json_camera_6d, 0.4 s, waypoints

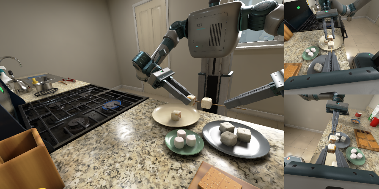R 182 18 501, 71 65 -28, -60 35 -72, 32. L 286 31 418, -58 41 70, 60 -36 71, 2. Camera 308, -11 -93 -36
{"right": {"position": [0.182, 0.018, 0.501], "rotation": [0.363, -0.677, -0.640, -0.602, 0.354, -0.716], "gripper": 0.032}, "left": {"position": [0.286, 0.031, 0.418], "rotation": [-0.546, -0.837, 0.040, 0.601, -0.358, 0.715], "gripper": 0.002}}

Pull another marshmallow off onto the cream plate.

{"right": {"position": [0.154, 0.024, 0.544], "rotation": [0.363, -0.677, -0.640, -0.599, 0.357, -0.717], "gripper": 0.031}, "left": {"position": [0.287, 0.031, 0.418], "rotation": [-0.546, -0.837, 0.039, 0.599, -0.358, 0.717], "gripper": 0.000}}
